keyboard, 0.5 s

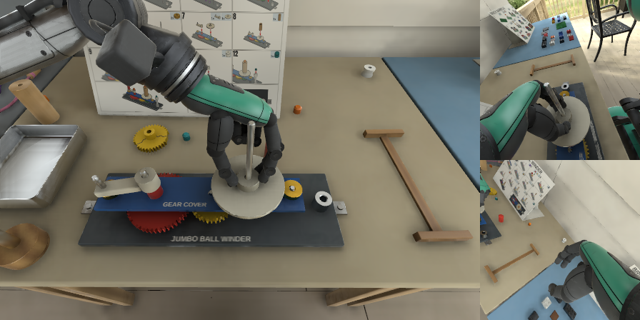R 456 49 197, -9 100 -5, -43 0 90, 39, tips 15 20 125, 24 74 126, 7 74 125, -10 41 66, -22 39 59. L 12 255 173, 10 93 -34, -97 1 -26, 25, tips 15 -24 124, 23 -64 125, 6 -63 125, -10 -42 58, -21 -41 53. Base. Head 0 34. Camera 354, 0 79 61, 100 0 0

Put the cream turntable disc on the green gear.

L> f1 z6 thumb 0 9 0 index 1 -8 2 middle 0 -5 0 ring 0 0 -1 little 0 0 -1
